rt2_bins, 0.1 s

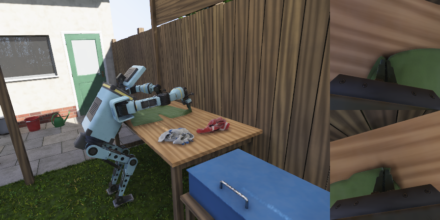R 764 -224 241, 38 -1 -93, -3 -100 0, 4. L 686 156 235, 37 -1 -93, -2 -100 0, 3. Base. Camera -330 -1699 776, 46 84 -28, 87 -50 -6

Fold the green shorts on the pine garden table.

0 125 128 135 128 128 129 255 127 128 133 128 128 127 254 128 128 128
